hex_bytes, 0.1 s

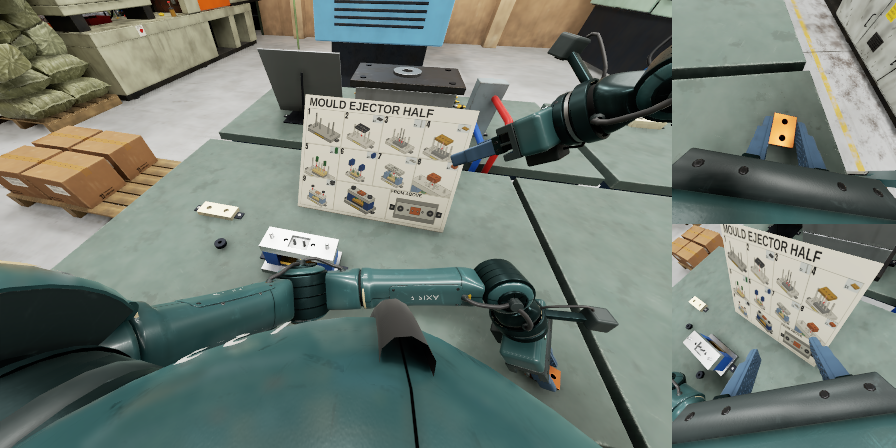R 242 211 355, -39 71 59, 84 1 54, 68. L 361 454 66, 57 71 -40, -58 0 -82, 31. Base. Head 13 48. Camera 1337, 0 75 66, 100 0 0

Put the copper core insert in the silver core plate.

80080080080080080061E8277FD7BE800800800FFF800800800800800
